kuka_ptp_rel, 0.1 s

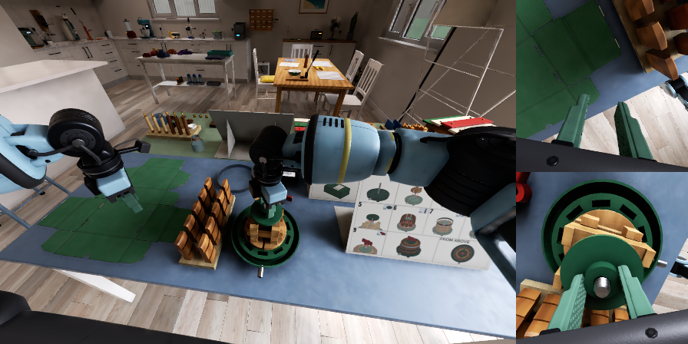R joints 119 8 -100 87 -84 81 139, 483 21 175, 0 0 -100, -87 -48 0, 38. L joints 126 73 -99 118 -86 90 2, 423 366 220, 1 0 -100, -67 -74 0, 31. Torso joints 430. Base. Camera 185 10 585, 73 9 -67, 12 -99 0

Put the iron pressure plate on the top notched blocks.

R: PTP_REL {A1 -0.18, A2 -0.07, A3 -0.10, A4 -0.16, A5 -0.14, A6 -0.13, A7 -0.07}
R: GRIP(24.1)
